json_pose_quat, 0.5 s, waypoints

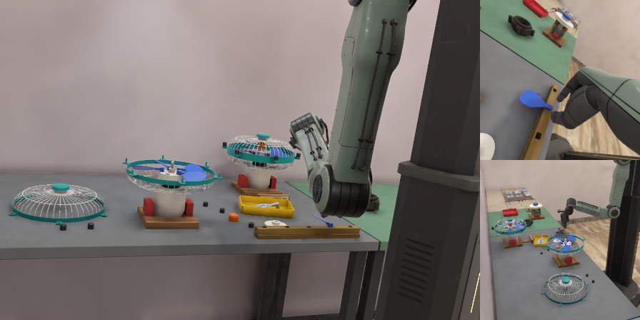R 295 -363 76, 0 -1 -100, -55 -83 1, 14, tips 19 33 148, 21 79 150, 8 52 89, -14 49 80. Base. Camera -369 885 466, 62 -76 -20, -75 -65 12
{"arm": {"position": [0.295, -0.363, 0.076], "rotation": [0.007, 0.958, -0.287, 0.002], "gripper": 0.014, "thumb": [0.019, 0.033, 0.148], "index": [0.021, 0.079, 0.150], "middle": [0.008, 0.052, 0.089], "ring": [-0.014, 0.049, 0.080]}, "base": [0.000, 0.000, 0.000]}

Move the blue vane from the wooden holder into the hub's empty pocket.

{"arm": {"position": [0.301, -0.368, 0.058], "rotation": [0.004, 0.957, -0.289, 0.000], "gripper": 0.015, "thumb": [0.019, 0.034, 0.148], "index": [0.021, 0.077, 0.150]}}
